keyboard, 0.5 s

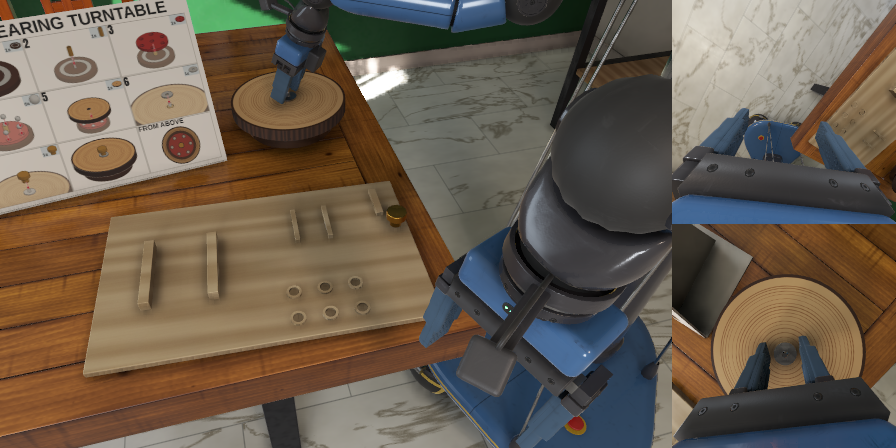R -102 505 881, -33 93 17, 45 0 90, 42. L 114 373 203, -13 99 2, -62 -10 78, 94. Base. Camera 584, -1 70 71, 100 1 0

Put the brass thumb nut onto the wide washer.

R> d6 r21 s23 q3 z4
